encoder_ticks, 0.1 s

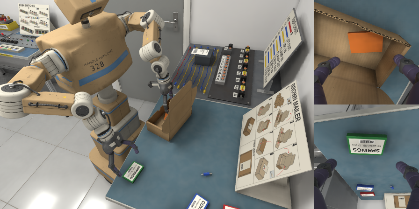R joints 112 46 -121 104 -54 -11 50, 503 -324 926, 44 4 -90, -9 100 0, 101, tips 0 -59 146, 0 59 146. L joints 111 -15 -120 58 -70 26 97, 469 40 944, 12 6 -99, -38 93 1, 91, tips 0 54 146, 0 -54 146. Torso joints 491. Base. Camera 895 -563 1643, -47 55 -69, 81 59 -8
3319,2570,666,3227,1432,1926,2622,101,0,-59,146,0,59,146,3306,1874,686,2712,1247,2342,3148,91,0,54,146,0,-54,146,491,0,0,2048

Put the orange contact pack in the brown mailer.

3320,2567,667,3225,1430,1928,2624,102,0,-59,146,0,59,146,3305,1877,685,2713,1248,2341,3146,92,0,55,146,0,-54,146,491,0,0,2048
